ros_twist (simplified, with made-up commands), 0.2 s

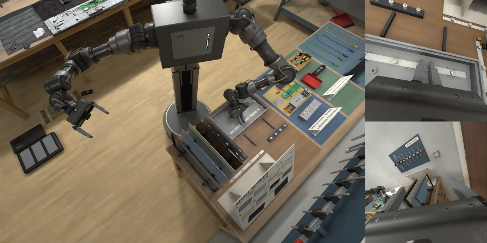R 477 -495 424, 67 74 -7, 71 -67 -23, 110. L 442 273 34, 63 34 -70, 48 -88 0, 13. Base. Camera 881 -182 1121, -44 6 -90, 20 98 -3

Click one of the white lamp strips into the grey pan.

right_twist: {linear: {x: 0.000, y: 0.000, z: 0.000}, angular: {x: 0.00, y: 0.00, z: 0.00}}
right_gripper: {position: 0.110}
left_twist: {linear: {x: 0.000, y: 0.000, z: 0.000}, angular: {x: 0.00, y: -0.04, z: 0.00}}
left_gripper: {position: 0.028}
cmd_vel: {linear: {x: 0.000, y: 0.000}, angular: {z: 0.00}}
